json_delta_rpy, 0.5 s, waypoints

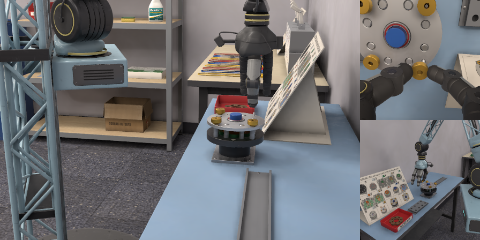R 466 -332 149, 0 0 -100, 43 90 0, 18, tips 0 -22 176, 30 95 176, 0 19 178, -30 95 176. Camera 21 -1410 426, 22 93 -28, 97 -23 0

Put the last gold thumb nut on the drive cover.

{"arm": {"position": {"x": 5.5, "y": 4.1, "z": -19.4}, "rotation": {"roll": 0.4, "pitch": -0.3, "yaw": 1.0}, "grip": 0.02, "thumb": {"thumb_x": 0.0, "thumb_y": 9.4, "thumb_z": -3.0}, "index": {"index_x": 0.0, "index_y": 0.4, "index_z": -0.2}, "middle": {"middle_x": 0.0, "middle_y": -13.7, "middle_z": -5.1}, "ring": {"ring_x": 0.0, "ring_y": -0.2, "ring_z": 0.1}}}
